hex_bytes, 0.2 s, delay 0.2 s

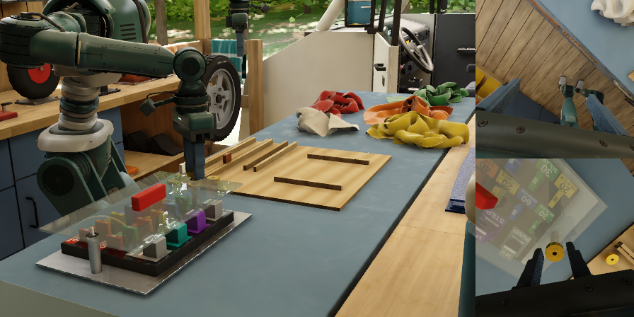R -96 345 1092, 0 100 0, -41 0 91, 38. L 4 202 1916, 0 100 0, -3 0 -100, 110. Base. Camera 435, -1 29 96, 100 3 0

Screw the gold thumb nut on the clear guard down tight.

800800800803802464AB9800800800800800800000800800800
